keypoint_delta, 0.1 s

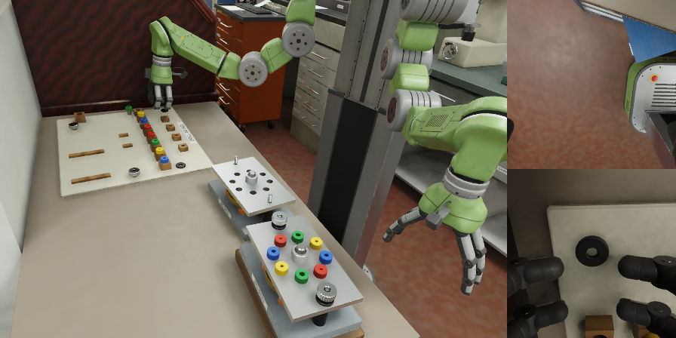R -300 495 1155, -12 99 -6, 44 0 -90, 36, tips 19 -26 130, 18 26 130, -18 26 131, -18 -26 130. L 350 447 449, 0 100 0, -64 0 77, 126, tips 18 74 147, 18 -74 147, -18 -74 147, -18 74 147. Base. Camera 520, 4 53 84, 100 -7 0

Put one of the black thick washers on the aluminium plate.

R500514500502499496498499504t500502500i500499500m500499500r500501500 L500500500500500500500500500 B500500500
